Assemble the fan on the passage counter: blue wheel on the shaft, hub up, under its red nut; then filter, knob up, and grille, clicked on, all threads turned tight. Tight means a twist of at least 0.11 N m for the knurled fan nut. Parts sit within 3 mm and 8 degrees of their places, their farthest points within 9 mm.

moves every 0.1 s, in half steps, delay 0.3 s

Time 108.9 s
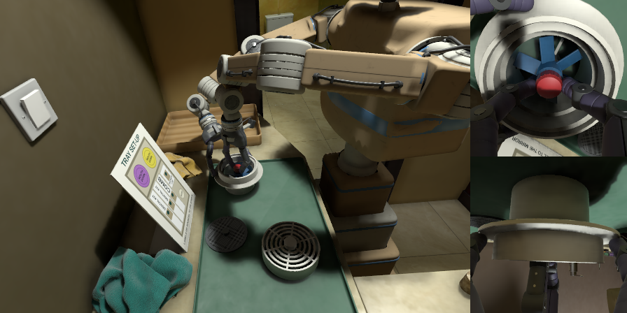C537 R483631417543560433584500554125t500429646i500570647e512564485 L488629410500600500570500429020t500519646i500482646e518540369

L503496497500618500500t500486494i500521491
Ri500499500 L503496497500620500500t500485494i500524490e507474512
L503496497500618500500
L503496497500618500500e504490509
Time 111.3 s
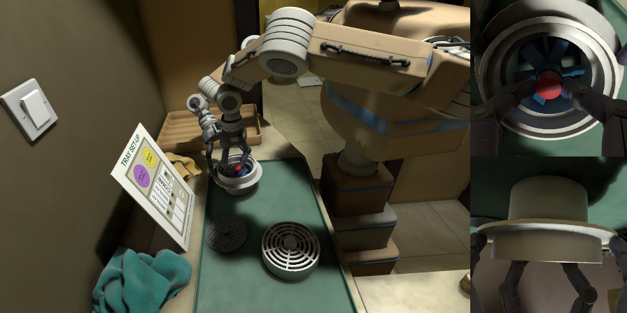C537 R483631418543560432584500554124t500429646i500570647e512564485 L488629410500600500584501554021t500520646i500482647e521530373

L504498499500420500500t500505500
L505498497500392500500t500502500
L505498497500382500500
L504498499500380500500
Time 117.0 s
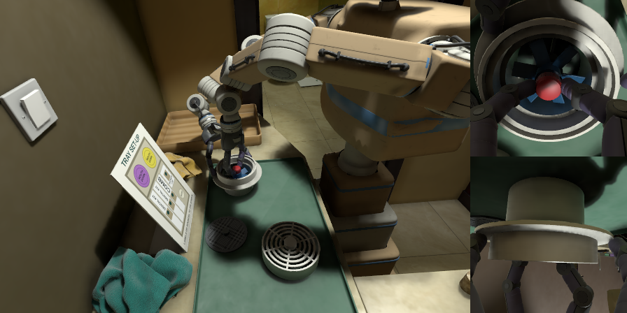C537 R483631418543560432584501554124t500429646i500570647e512564485 L487630409500600500563501578020t500519645i500482646e520532372

L502498500502484500500t500505500i500496500
L502498499502442500500
L503498497500402500500
L505498497500384500500t500501500i500498500
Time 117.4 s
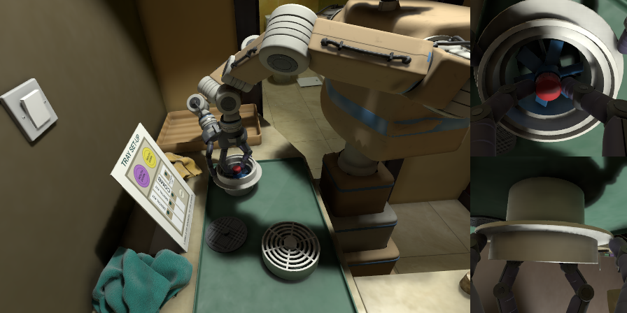C537 R483631418543560432584501554124t500429646i500570647e512564485 L488630409500600499585501552026t500521645i500478646e521530373

L503498497500380500500t500501500
L504498499500380500500t500501500
L504498499500380500500
Rt500502500i500498500 L504498499500380502500
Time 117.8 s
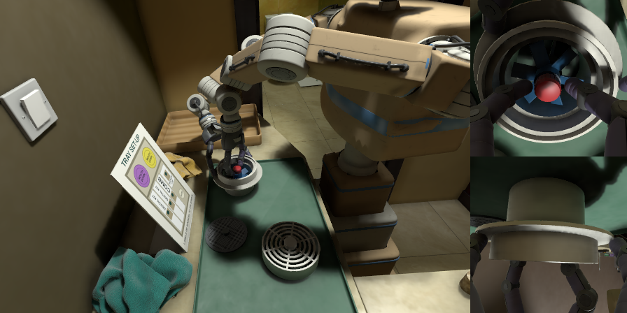C537 R483631418543560432584501554124t500430646i500570647e512564485 L488630409500600500541500591032t500524646i500476646e520534371

L502498499500380502500t500501500
L502498499500380500500e498508500
L502498499500382500500e501502506
L504496499500380500500e501500504
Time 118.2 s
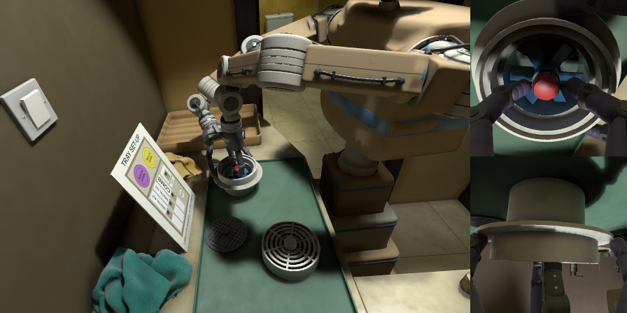C537 R483631417543560432584501554124t500430646i500571646e512564485 L488630409500600500454500589034t500525646i500475647e518539369

Rt500499500i500498501 L504498499500380500500e500500502
Rt500501500i500498501 L502498499500380500500e500502502
L502496499500380500500e500500502
L502498499500380500500e500502502
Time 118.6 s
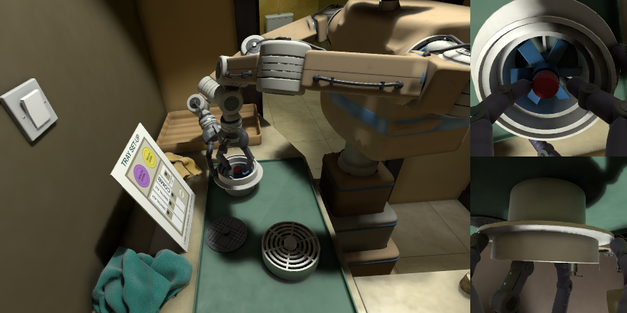C537 R483631417543560432584501554123t500431646i500571646e512564485 L488630409500600500400500509034t500526646i500475647e518540368

L504498499500380502500e500502502
L504498499500380500500e500502502
L502498499500382500500e499504504
Rt500499501 L502498499500380500500e500502502
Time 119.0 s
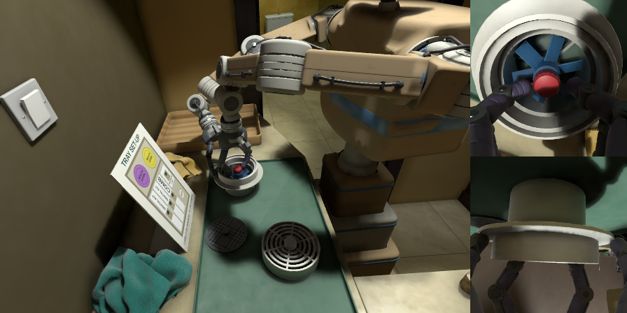C537 R483631417543560432584501554123t500431646i500571646e512564485 L488630409500600500423500437034t500526646i500475647e518540368

L504496501500380500500t500496500i500505500e498506501
Rt500501500 L504496499500380500500e500504502
L502498499500390502500t500496500i500505500e501496504
Rt500499500 L502498499500432502500t500502500i500505500
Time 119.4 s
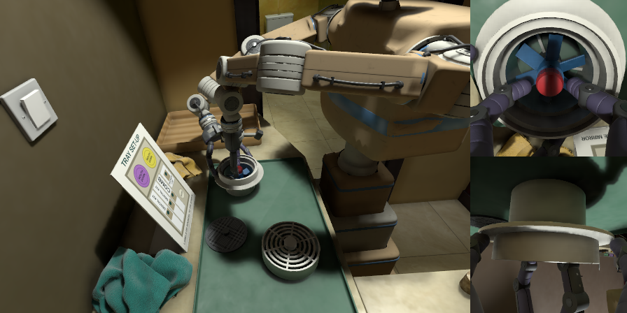C537 R483631417543560432584501554123t500432646i500571646e512564485 L488630409500600500502500400034t500526646i500475647e518540368

Rt500501500 Li500505500
Rt500499500 L504498501502496500500i500505500
Rt500501500 Li500505500
L502498499500500500500i500501500
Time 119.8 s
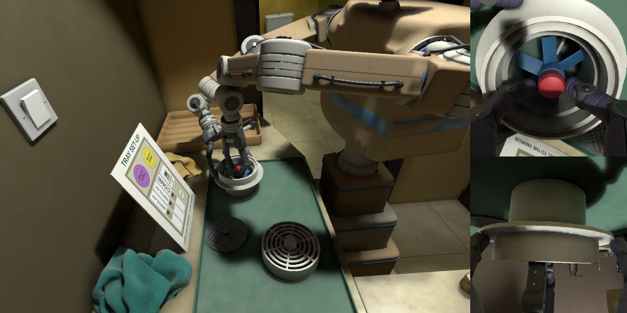C537 R483631418543560432584501554123t500431646i500571646e512564485 L488630409500600499570500428026t500525646i500481647e518540368

Lt500496499i500506497
Lt500490497i500514494
L505498497500508500500t500484495i500522490
R506500501 L504498499500550500500i500522490
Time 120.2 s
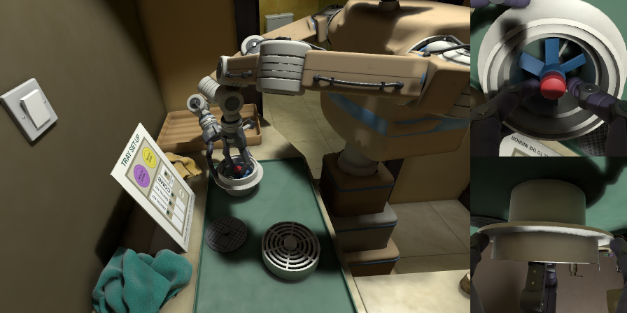C537 R483631418543560432584501554123t500432646i500571646e512564485 L488630409500600500570500429025t500526646i500484647e518540368

L506496499500594500500t500485495i500523490e505474505
L509496498500614500500
L509496496500618500500
L507498496498620500500i500523489
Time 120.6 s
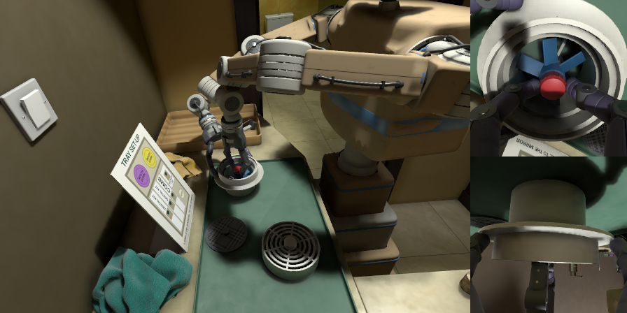C537 R483631417543560432584501554123t500432646i500571646e512564485 L488630409500600500549500413020t500523645i500486646e518538369

L505498495498618500500
L505496495500618500500e501496502
R504500501 L506496493500618500500e498504493
L504498493500618500500e500500500
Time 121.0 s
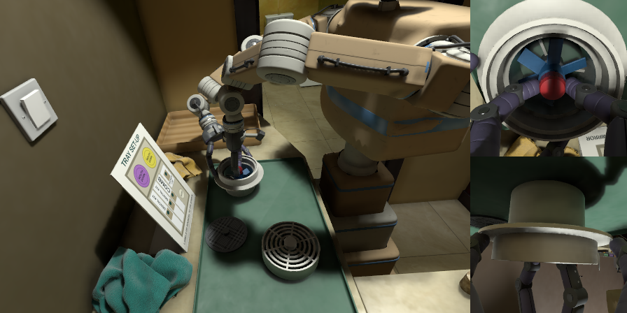C537 R483631417543560432584501554122t500432646i500570646e512564485 L489630409500600500463500407020t500523645i500486646e520532370

R506500501 L502498492498618500500e501498502
L501496494498618500500e500504502
L499496496500618500500e498506500
L499498496500620500500e498506500
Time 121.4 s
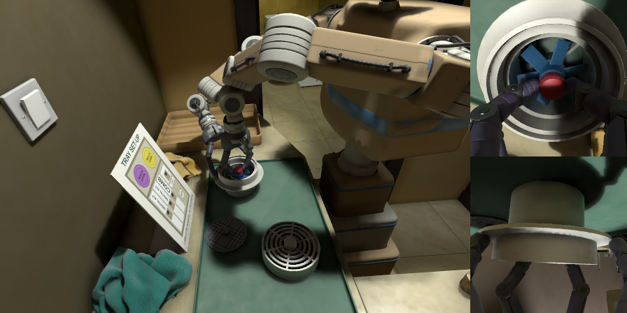C537 R483632417543560432584501554122t500432646i500570646e512565485 L490630408500600500405500470020t500523645i500486646e520532369

L499498496500620500500e500504502
L497496497500620500500e500504502
L496496499500622500500e499506504
L498498501500622500500e501502506
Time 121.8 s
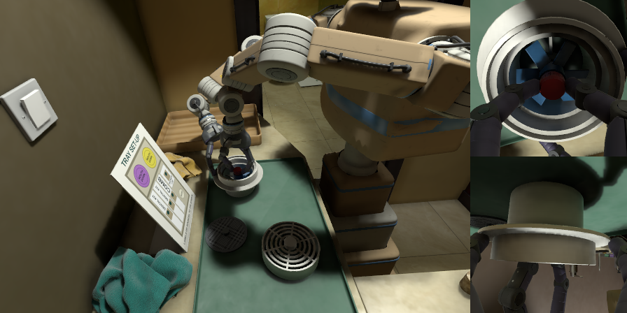C537 R483632417543560432584501554122t500431646i500570647e512565485 L489630407500600500411500545020t500523645i500486646e519532368

L498498501500618500500e501504506
L498498501500618500500e501504506
L499498504500618500500e500506508
L499496506500622500500
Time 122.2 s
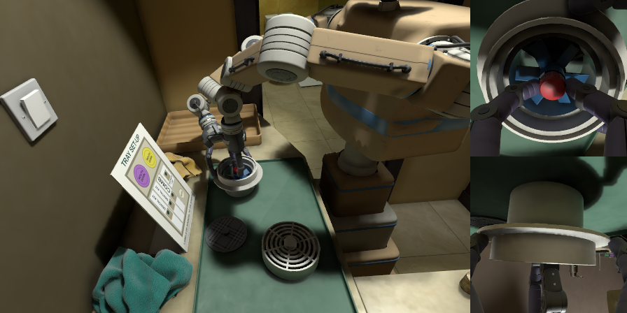C537 R483632418543560432584501554122t500431646i500570647e512565485 L488630407500600499491501600020t500523645i500486646e519532369

L501498506500612500500
L501496502500572500500
hold
hold
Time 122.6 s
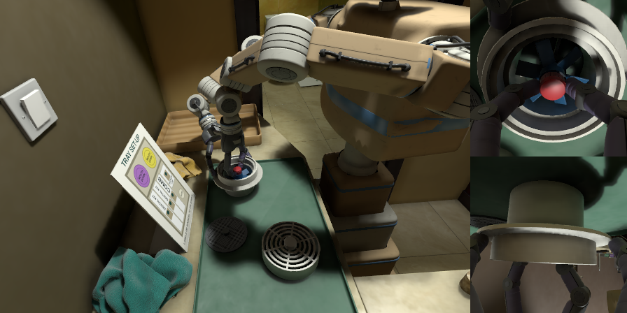C537 R483632418543560432584501554123t500431646i500570647e512564485 L487630407500600499563501577020t500523645i500486646e520532370

L502496500502500500500
hold
hold
L504498501500506500500t500489497i500517493
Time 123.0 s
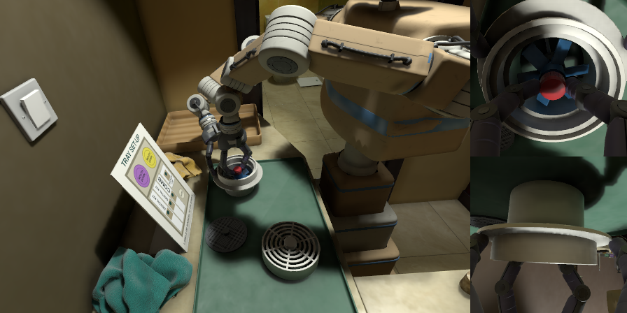C537 R483632418543560432584501554123t500431646i500570646e512564485 L487630408500600499584500554020t500523645i500486646e521530372

L504498501500510500500t500496499i500506498
L502496499500502500500t500501500i500499500
L502498499500484500500t500503500i500497500
L504498499500444500500t500505500i500496500
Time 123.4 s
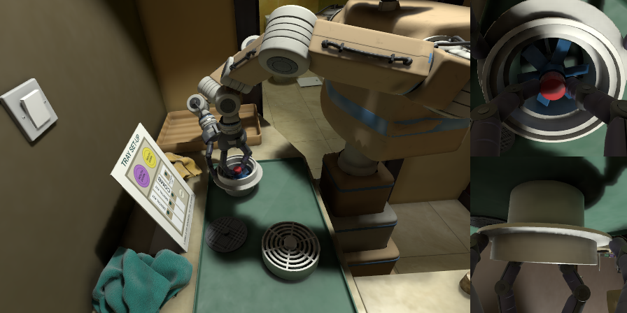C537 R483632418543560432584501554123t500431646i500570646e512564485 L487630408500600500586500551021t500523645i500486646e521530371

L507498498500404500500
L507498498500386500500t500500499
L507498498500382500500t500496500
L506498499500384500500i500496500
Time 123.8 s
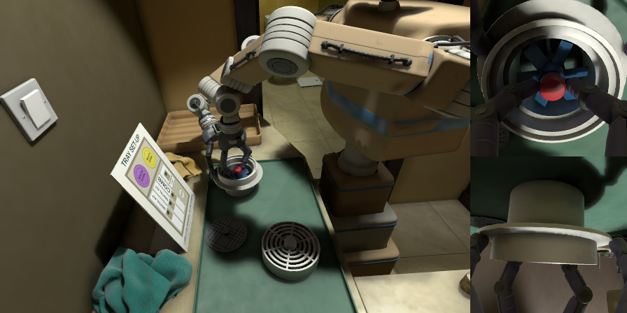C537 R483632418543560432584501554123t500431646i500570646e512564485 L487630408500600500576500565027t500527646i500482646e520531371

L504498499500382502500t500498500i500495499
L504498499500384502500i500496500
L504498499500384500500t500501500i500497500
L502498500500384500500e498512501
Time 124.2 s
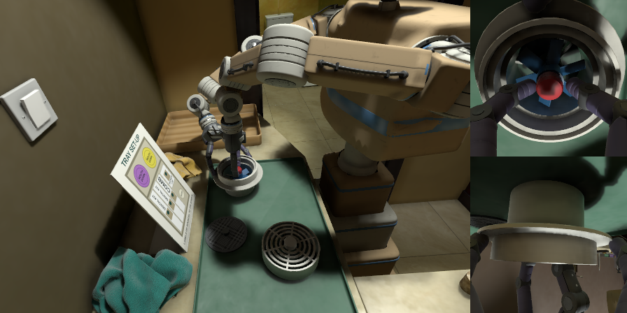C537 R483632418543560432584501554123t500431646i500570646e512564485 L488630408500600500488500599029t500525646i500479647e518538367

L502498500500384500500e501502506
L502496499500384500500e501498504
L504498499500382500500e500502502
L504498499500386500500e500502502
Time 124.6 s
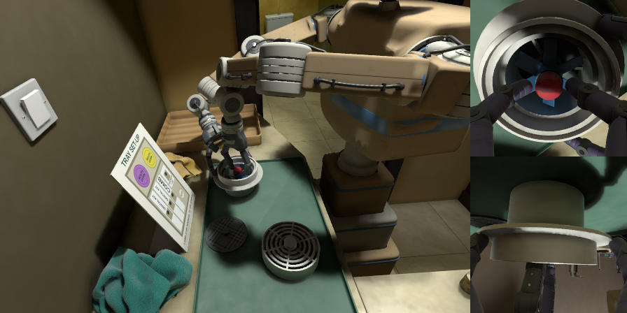C537 R483632417543560432584501554123t500431646i500570646e512564485 L488630408500600500422500563033t500525645i500476646e518540367

L502498499500382500500e501506506
L502498499500382500500e501504506
L502498499500382502500e500500502
L502498499500386502500e501500504
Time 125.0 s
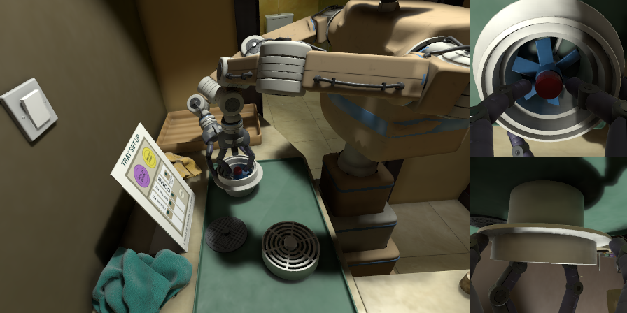C537 R483632417543560432584501554123t500431646i500570646e512564485 L488630408500600500404500470033t500525645i500475646e518540367

L502496499500382500500e500502502
L504496501502382500500e501502504
L504498499502384500500e500502500
L502498499500384500500e498502500
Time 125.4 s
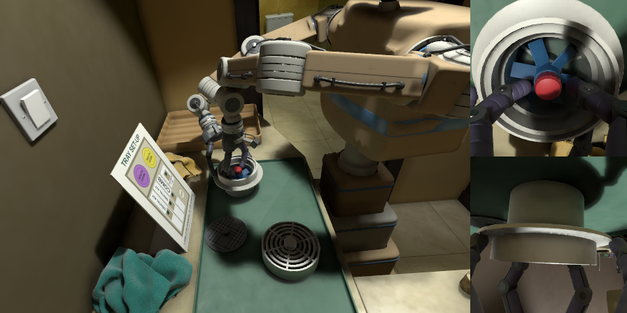C537 R483632417543560432584501554123t500431646i500570646e512565485 L488630408500600499452499412033t500525645i500475646e518540367

L502498499500382500500e501506506
L504496501500382500500e501504506
L504498499500384500500t500496500i500504500e500504502
L502498499500382502500
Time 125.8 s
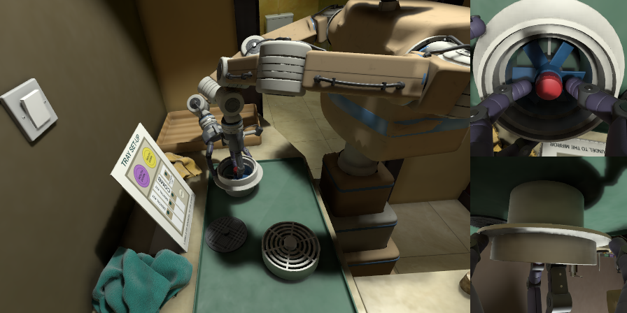C537 R483632417543560432584501554123t500431646i500570646e512565485 L488630408500600500547500412033t500525645i500475646e518540367

L502498499500390502500i500504500
L502498499502430500500t500496500i500504500
L502498499i500504500
Lt500501500i500505500
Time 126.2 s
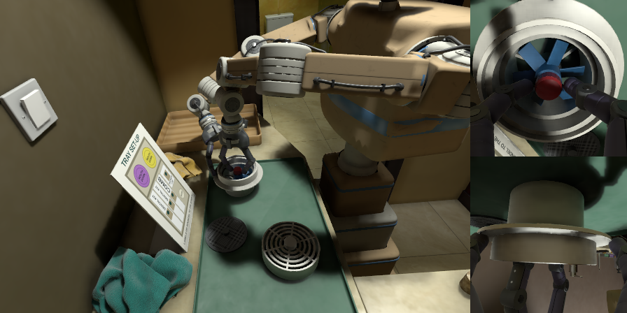C537 R483632417543560432584501554123t500431646i500570646e512565485 L488630408500600499595500469028t500522645i500478646e517542367

Lt500498499i500505498
L504498499500508500500t500491497i500514495
L504498499500548500500t500485495i500521491e501486504
L505496497500590500500t500484494i500522490
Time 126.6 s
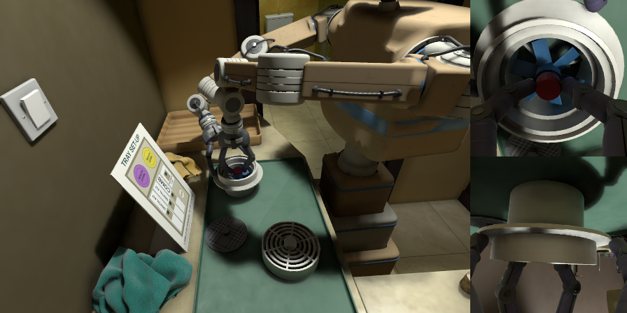C537 R483632417543560432584501554123t500431646i500570646e512564485 L488630408500600500600500499024t500521646i500480647e517544366

L505496497500608500500i500523490
L505496497500610500500
L503496497500612500500e506474510
L503496495500612500500
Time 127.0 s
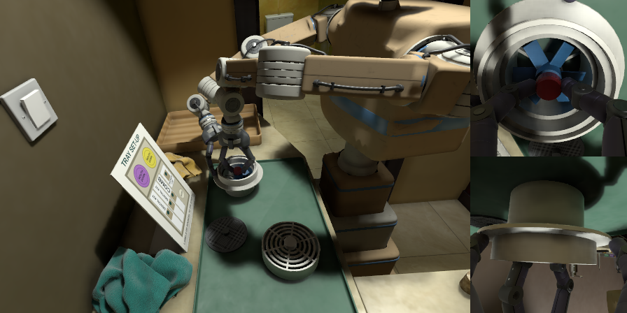C537 R483632417543560432584501554122t500431646i500570646e512565485 L489630408500600500589500455020t500518645i500482646e518540366

L503496495500614500500
L503498497500616500500
L500496498500612500500
L501496496500612500500e502498509
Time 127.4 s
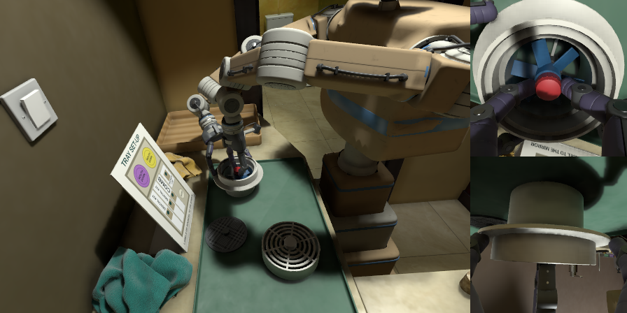C537 R483632417543560432584501554122t500431646i500570647e512565485 L489630407500600500537500407020t500519645i500482646e518536367

L501496496500612502500e500504502
L500498498500612502500e500504502
L500498498500612500500e501502506
L498498500498614500500e500506508
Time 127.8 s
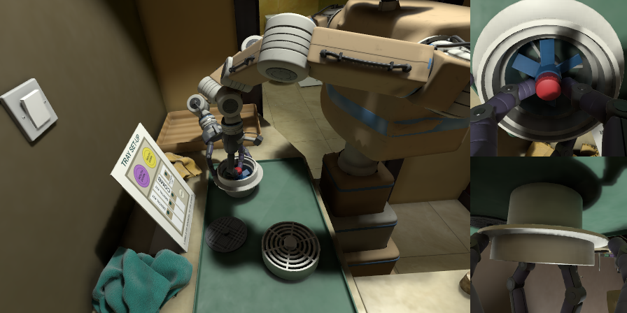C537 R483632418543560432584501554122t500431646i500569647e512565485 L488630407500600500454500411020t500519645i500482646e519533368

Rt500498500i500501500 L498496500500614500500e499510506
Rt500498500 L498498500500614500500e499508504
L500498500500614502500e501502506
Rt500499500 L500498502500612502500e501502506
